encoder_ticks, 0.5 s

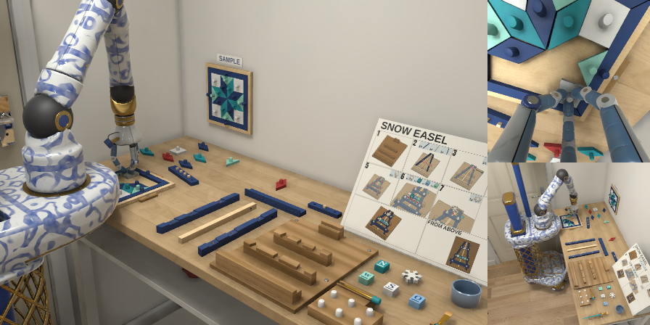R joints -12 35 19 125 -28 24 -27, 387 177 30, 0 0 -100, 16 99 1, 10, tips 0 -11 147, 12 6 147, -12 7 147. Torso joints 549. Base. Camera -521 -1190 696, 67 64 -37, 69 -72 0
1916,2452,2267,3466,1727,2317,1736,10,0,-11,147,12,6,147,-12,7,147,549,0,0,2048

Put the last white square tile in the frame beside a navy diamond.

1955,2411,2307,3420,1785,2403,1721,33,0,-24,147,22,13,147,-21,13,147,549,0,0,2048
